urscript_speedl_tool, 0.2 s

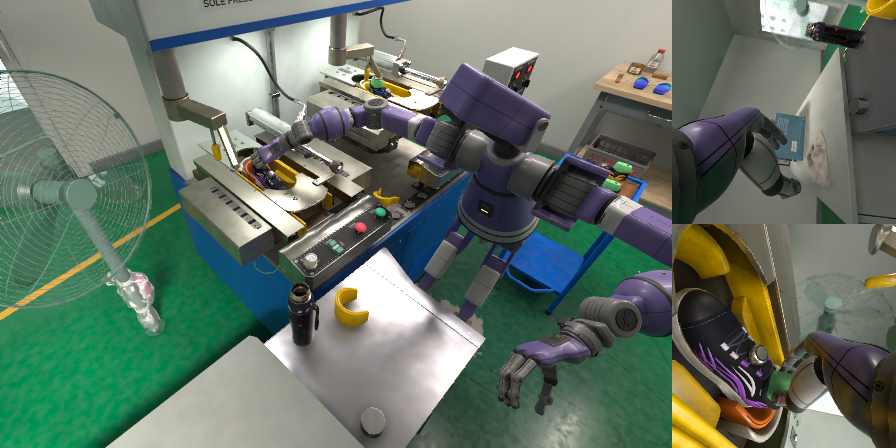R -269 764 1162, -52 69 50, -69 0 -72, 23, tips 15 28 124, 20 67 125, 4 66 125, -13 63 121. L 356 636 231, -32 64 -70, 94 32 -13, 57, tips 15 -11 124, 21 -83 126, 4 -83 125, -12 -83 122. Camera 887, 2 68 73, 100 -3 0

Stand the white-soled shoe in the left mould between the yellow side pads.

speedl(in_tool([0.013, 0.001, 0.022, 0.00, 0.00, 0.00]), a=5) # right
rq_move(232) # right
set_thumb([0.000, 0.000, 0.000]) # right
set_index([0.000, 0.000, 0.000]) # right
set_middle([0.000, 0.000, 0.000]) # right
set_ring([0.000, 0.000, 0.000]) # right
speedl(in_tool([0.000, 0.000, 0.000, 0.00, 0.00, 0.00]), a=5) # left
rq_move(102) # left
set_thumb([0.000, 0.000, 0.000]) # left
set_index([0.000, 0.000, 0.000]) # left
set_middle([0.000, 0.000, 0.000]) # left
set_ring([0.000, 0.000, 0.000]) # left
